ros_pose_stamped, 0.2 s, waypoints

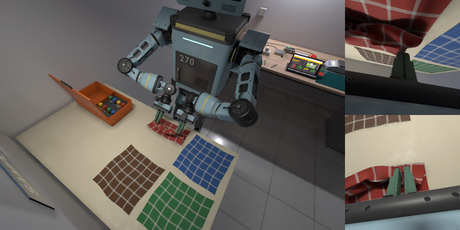R 359 -73 72, 67 0 -74, 1 -100 1, 9. L 352 83 74, 67 -1 -74, 0 100 -1, 3. Base. Camera 860 317 831, -58 -33 -74, -54 84 6
right_pose: {position: {x: 0.3585, y: -0.0725, z: 0.0720}, orientation: {x: 0.933, y: 0.007, z: 0.360, w: 0.005}}
right_gripper: {position: 0.0086}
left_pose: {position: {x: 0.3518, y: 0.0832, z: 0.0741}, orientation: {x: -0.001, y: 0.932, z: -0.007, w: 0.361}}
left_gripper: {position: 0.0026}
base: {forward: 0.0000, left: 0.0000, turn_left: 0.000}

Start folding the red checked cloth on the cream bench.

right_pose: {position: {x: 0.3429, y: -0.0724, z: 0.0633}, orientation: {x: 0.929, y: 0.007, z: 0.370, w: 0.005}}
right_gripper: {position: 0.0062}
left_pose: {position: {x: 0.3353, y: 0.0834, z: 0.0642}, orientation: {x: -0.001, y: 0.929, z: -0.007, w: 0.370}}
left_gripper: {position: 0.0046}
base: {forward: 0.0002, left: -0.0001, turn_left: 0.000}
